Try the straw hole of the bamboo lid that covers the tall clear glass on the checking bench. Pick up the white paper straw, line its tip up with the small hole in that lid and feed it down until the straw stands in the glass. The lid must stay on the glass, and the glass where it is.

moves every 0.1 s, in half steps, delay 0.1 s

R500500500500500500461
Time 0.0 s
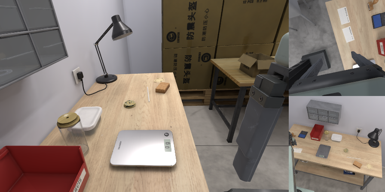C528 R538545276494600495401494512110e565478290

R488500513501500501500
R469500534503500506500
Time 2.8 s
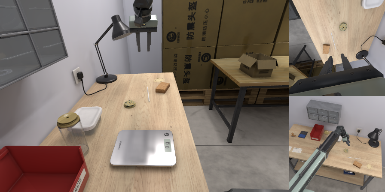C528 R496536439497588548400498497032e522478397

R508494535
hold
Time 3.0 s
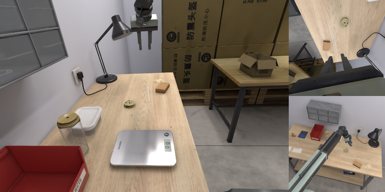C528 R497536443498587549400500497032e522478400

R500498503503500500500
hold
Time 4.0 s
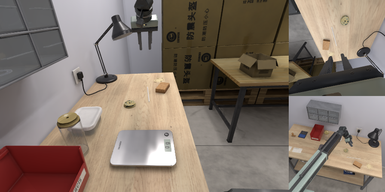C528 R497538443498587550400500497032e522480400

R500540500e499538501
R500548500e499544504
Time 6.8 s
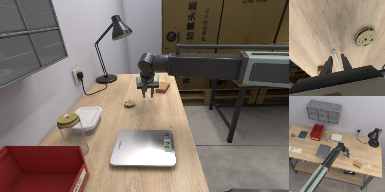C528 R497605443498587550400500497032e522547400

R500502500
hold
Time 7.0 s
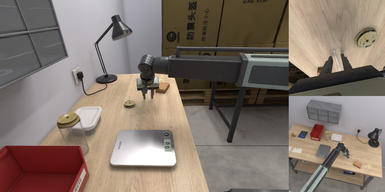C528 R497606443498587550400500497032e521548400

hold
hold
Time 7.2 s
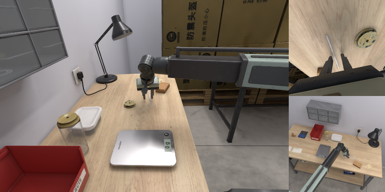C528 R497606443498587550400500497032e522548400

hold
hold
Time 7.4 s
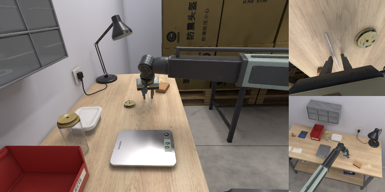C528 R497606443498587550400500497032e522548400

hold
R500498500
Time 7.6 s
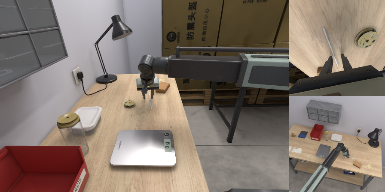C528 R497606443498587550400500497032e522548400

R500488500e499488501
R500470500e500470500
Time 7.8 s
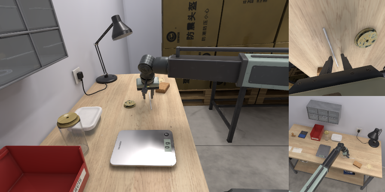C528 R497605443498587550400500497032e522547400

R500456500e500458500
R500454500e500454500
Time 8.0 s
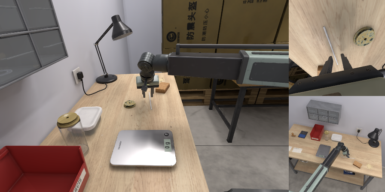C528 R497601443498587550400500497032e521543400

R500462500e500462500
R500480500e500480500
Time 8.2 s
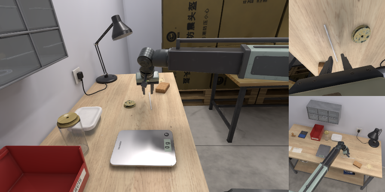C528 R497596443498587550400500497032e521538400

hold
hold
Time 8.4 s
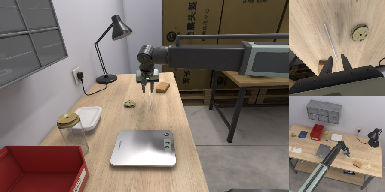C528 R497596443498587550400500497032e521538400

R503500476
R507498449
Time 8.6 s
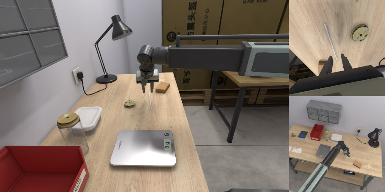C528 R497596442498587550400500497032e522538399

R510498427
R511498423
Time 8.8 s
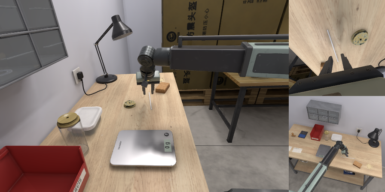C528 R498596434498587550400500497032e523538392

R510498436
R507500452
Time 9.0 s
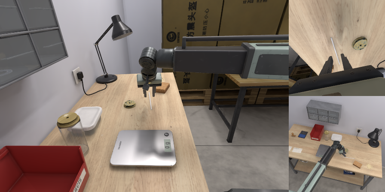C528 R500595427498587550400500497032e525537386

R505502474
R501500490500500500500
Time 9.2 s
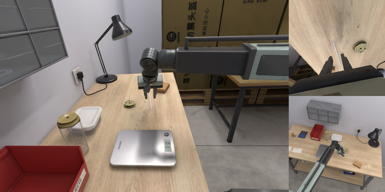C528 R500596424498587550400500497032e525537383

R500500500
hold
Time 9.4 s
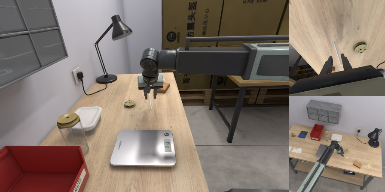C528 R500595424498587550400500497032e525537383

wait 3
R500506500e499506499
R500518500e499520499
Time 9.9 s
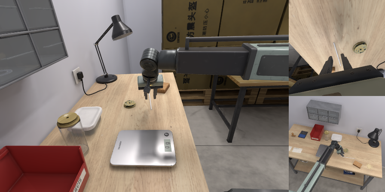C528 R500596424498587550400500497032e525538383

R500534500e500534500
R500546500e499542501
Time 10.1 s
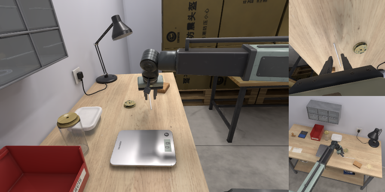C528 R500598424498587550400500497032e525541383

R500546500e500546500
R500532500e499534499
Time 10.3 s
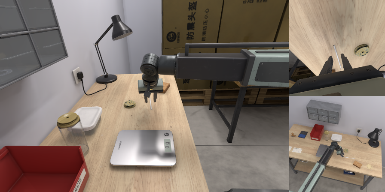C528 R500603424498587550400500497032e525546383

R500514500e499516499
hold
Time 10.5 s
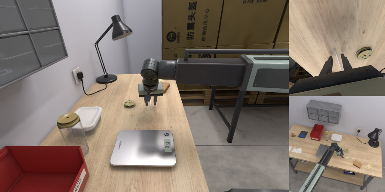C528 R500606424498586550400500497032e525548383

hold
R503504497494500500500
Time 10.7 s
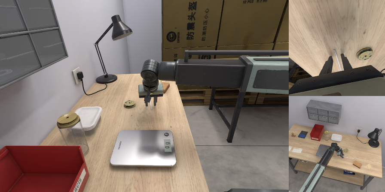C528 R500606424498587550400500497032e525548383

R503510494490500499500
R501512496490500499500
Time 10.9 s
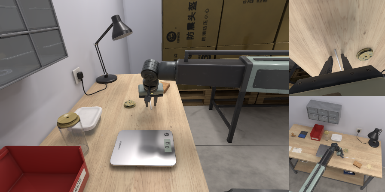C528 R501607423499588547400500497032e525548384

R498508496492500500500
R500504497
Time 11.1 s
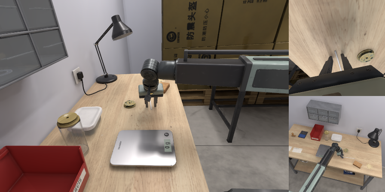C528 R500608423499589545400500497032e525548385

hold
hold
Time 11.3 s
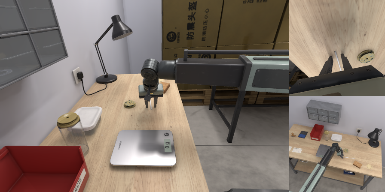C528 R500608423498590544400500497032e525548385

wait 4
R500502500499500499500
R500502500497500500475
R500502500
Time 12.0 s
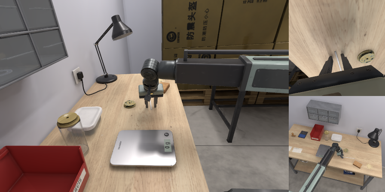C528 R500608423499590543400500497032e525548386

hold
hold
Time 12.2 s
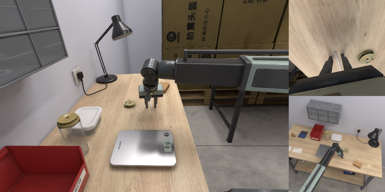C528 R500608423498590543400500497012e525548386

hold
hold
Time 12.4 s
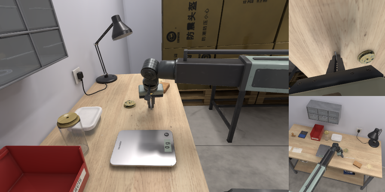C528 R500608423498590543400500497005e525548386

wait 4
R500498500
R500490500e497490500
R500478500e497478500
R500466500e499466501
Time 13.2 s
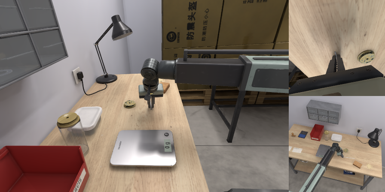C528 R500607423498590543400500497005e525546386

R500456500e499460499
R500446500e498454496
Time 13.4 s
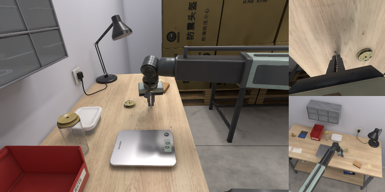C528 R500603423498590543400500497005e525542386

R500438500e498454490
R500444500499500499500e498454496
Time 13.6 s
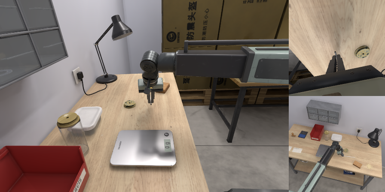C528 R500598423498590544400500497005e525537385

R500444500e499454499
R500446500e500454500
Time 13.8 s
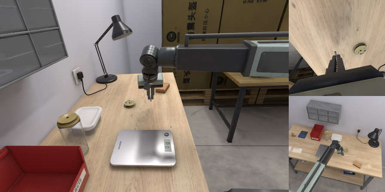C528 R500593423499590544400500497005e525532385

R500444500e501454499
R500444500e501454499
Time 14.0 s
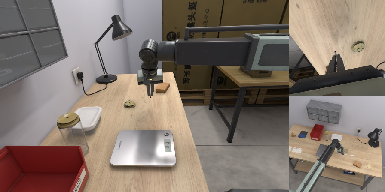C528 R500588423499590544400500497005e525527385

R500446500e501454499
R501444499e501454499
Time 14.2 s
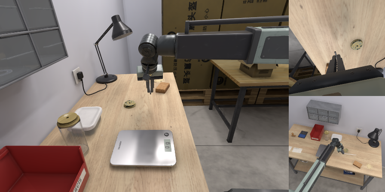C528 R500583423499590545400500497005e525522385

R500444500e501454499
R500444500e501454499
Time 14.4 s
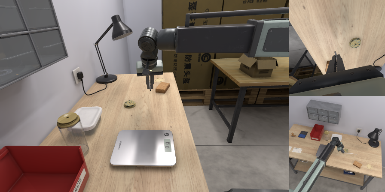C528 R500578422499590545400500497005e525517385

R500444500e501454499
R500446500e501454499
